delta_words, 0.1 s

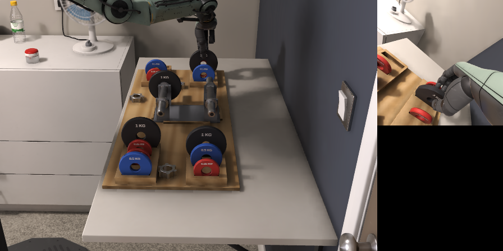R 63 620 1749, 8 100 0, 2 0 100, 31, tips 19 31 148, 31 81 150, 8 81 150, -14 48 79. Base. Camera 738, 0 48 88, 100 -1 0

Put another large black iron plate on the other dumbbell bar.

R down 5 tipaway 0 open 1t500499500i500500500m500500500r500500500 B500500500
